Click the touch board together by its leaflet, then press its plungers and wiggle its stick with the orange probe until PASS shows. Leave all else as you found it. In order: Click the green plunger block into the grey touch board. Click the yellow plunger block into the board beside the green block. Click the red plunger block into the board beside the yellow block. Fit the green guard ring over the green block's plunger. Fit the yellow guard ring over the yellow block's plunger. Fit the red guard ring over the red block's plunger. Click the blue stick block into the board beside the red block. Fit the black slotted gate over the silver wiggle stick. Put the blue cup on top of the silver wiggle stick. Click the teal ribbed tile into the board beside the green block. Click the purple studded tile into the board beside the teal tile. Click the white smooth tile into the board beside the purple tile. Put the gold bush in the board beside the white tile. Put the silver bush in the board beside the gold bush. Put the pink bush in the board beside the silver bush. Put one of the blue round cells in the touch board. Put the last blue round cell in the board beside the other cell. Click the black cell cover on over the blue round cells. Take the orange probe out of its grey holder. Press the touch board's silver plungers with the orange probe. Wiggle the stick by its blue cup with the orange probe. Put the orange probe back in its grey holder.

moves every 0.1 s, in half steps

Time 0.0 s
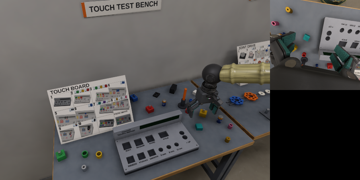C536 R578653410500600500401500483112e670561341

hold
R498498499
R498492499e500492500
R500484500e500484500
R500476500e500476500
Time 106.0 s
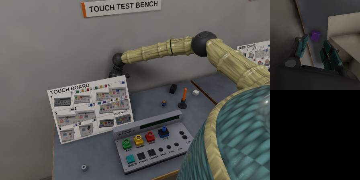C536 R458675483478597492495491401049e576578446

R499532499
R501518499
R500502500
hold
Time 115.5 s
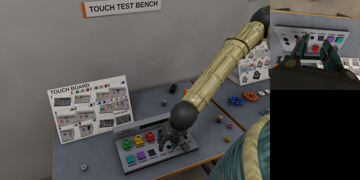C536 R529655366488597521401491486044e619545421

R500500500
hold
hold
hold
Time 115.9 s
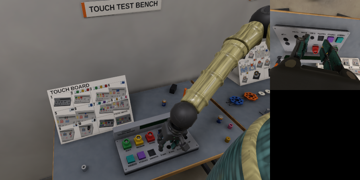C536 R529655366488597521401491486044e619545421

R518492520500500500505
R540486541498498499500
R559490559498494499500
R567498572498492499500e623496479
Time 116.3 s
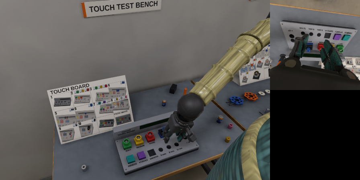C536 R538653376488597520402491483049e633542419

R569504580497492498500e627502472
R567508584495490497500e616502467
R566508585496488495500e607504466
R565510585496488495500
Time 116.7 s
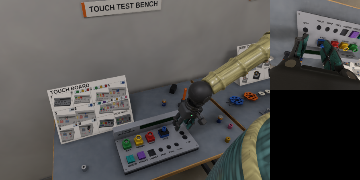C536 R552655394488598516404493475049e660543412

R564512584496488495500
R560512586496488495500e575508468
R557512587496488495500
R559514588496486495500
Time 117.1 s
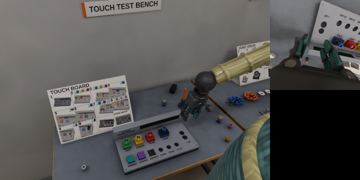C536 R565658413490599511406494466049e676545405

R556514589496486495500e543512479
R553516589496486495500e536516483
R551516590496486495500e524516490
R549514591496486495500e516514494
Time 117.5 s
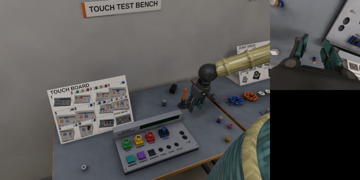C536 R577662433492599507410495456049e684548401

R551516592496486495500e508516498
R548518593498486496500e504514501
R545518593499486494500e496514507
R544518592499488494500e491516510
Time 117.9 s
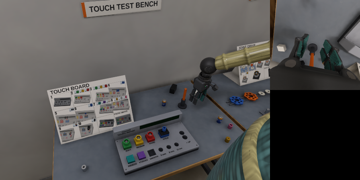C536 R588665454494600504415497447049e685551402

R542518596499488494500e482520517
R540520595498488496500e478520519
R537520595498488496500e474522521
R536520597499490494500e467522524
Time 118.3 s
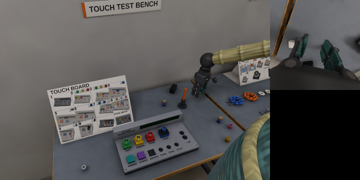C536 R597670475497600501420498439049e681556406

R533522594499490494500e463528526
R531524593501490496500e460530526
R524526586501494498500e458530527
R518526573501496498500e463534523
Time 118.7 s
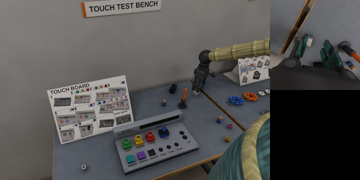C536 R603675495499600499424499435049e672562411

R511526551e472530517
R505524528
R499514512
R499506502
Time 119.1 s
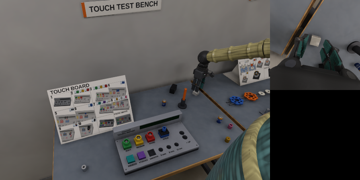C536 R605680501500600500425500434049e667567414

hold
hold
hold
hold
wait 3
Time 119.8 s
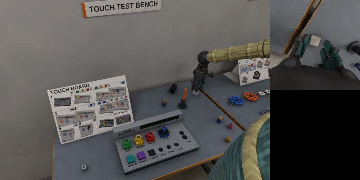C536 R604680500500600500425500434049e667567414

R499514497
R499530497
R498534499
R498526499
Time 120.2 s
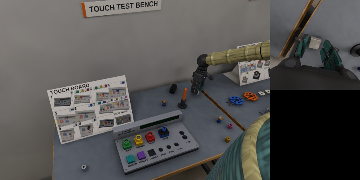C536 R604686500500600500425500434049e666569415

R498512499
hold
hold
hold
R500500500500500500460
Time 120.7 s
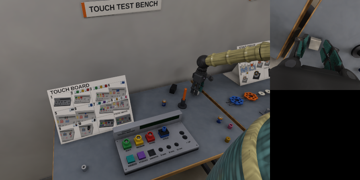C536 R604687500500600500425500434049e666570415

R500500500500500500460
R498498499500500500460
R498498499500500500466
R499494497
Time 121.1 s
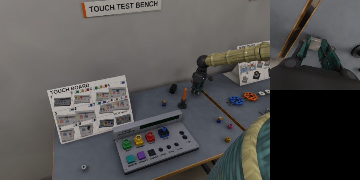C536 R604687500500600500425500434033e666570415

R500472490
R497448479e527470485
R493438449e543460476
R490446418500504500500e552456470
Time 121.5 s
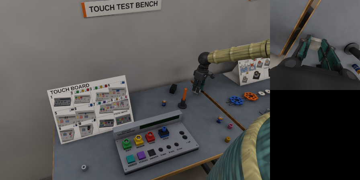C536 R604678495500600501424500434033e671564412

R484456402500506500500e551456467
R477466398498506499500e541464472
R473472397496506499500e534470475
R468476397497508501500e526474479
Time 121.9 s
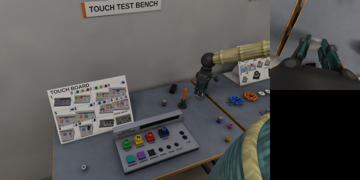C536 R600670473500600501422501438033e681556405

R464478396498508499500e522476481
R460480398498508499500e511478488
R456484400497508501500e506482492
R451486402497508501500e497486498
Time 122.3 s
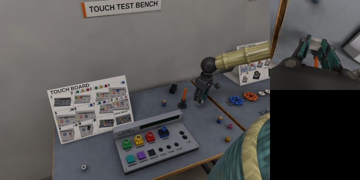C536 R591666451500600501418501443033e685551402

R447488404500508500500e492484502
R444492404500508500500e480484508
R441494405497510501500e471486514
R436496409497510501500e461484519
